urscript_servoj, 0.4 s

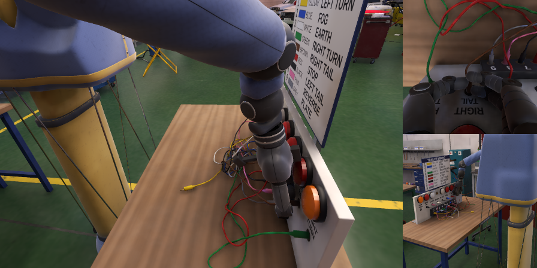R joints 95 60 -120 108 -54 -18 49, 742 -435 127, 29 -2 -96, 8 100 0, 0, tips 0 -15 161, 15 2 159, -15 13 160. Torso joints 894. Base. Camera 625 -798 538, -16 83 -53, 99 16 -6
servoj([1.6609, 1.0504, -2.0970, 1.8892, -0.9391, -0.3221, 0.8500])
rq_move(255)
set_thumb([0.000, -0.015, 0.161])
set_index([0.015, 0.002, 0.159])
set_middle([-0.015, 0.013, 0.160])
set_torso([0.894])
set_base([0.000, 0.000, 0.0000])

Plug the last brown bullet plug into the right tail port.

servoj([1.6604, 1.0500, -2.0942, 1.8876, -0.9396, -0.3209, 0.8480])
rq_move(222)
set_thumb([0.000, -0.023, 0.159])
set_index([0.015, 0.022, 0.160])
set_middle([-0.015, 0.021, 0.160])
set_base([0.000, 0.000, 0.0004])
